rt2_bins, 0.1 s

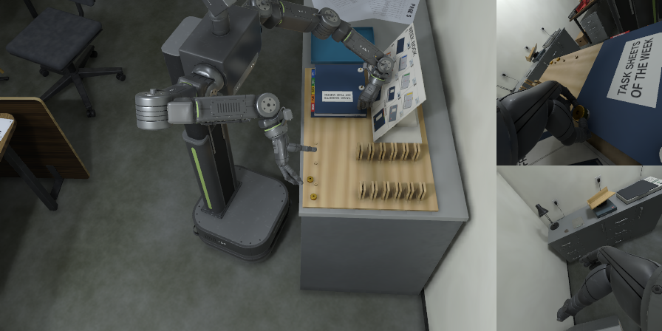R 496 -344 516, 83 20 -53, -4 -91 -41, 81, tips 13 -10 103, 18 89 104, 3 90 105, -11 90 102, -24 88 86. L 488 330 46, 0 -2 -100, 23 97 -2, 11, tips 14 -23 91, 14 -55 92, 6 -37 53, -8 -35 48, -18 -35 43. Base. Camera 765 -1049 1624, -31 48 -82, 89 44 -8

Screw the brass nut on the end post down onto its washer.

0 128 128 128 128 128 128 0 128 128 128 128 128 128 128 128 128 128 128 128 128 128 128 128 129 128 128 128 158 219 128 128 128 128 128 128 128 128 128 128 128 128 128 128 128 128 128 128
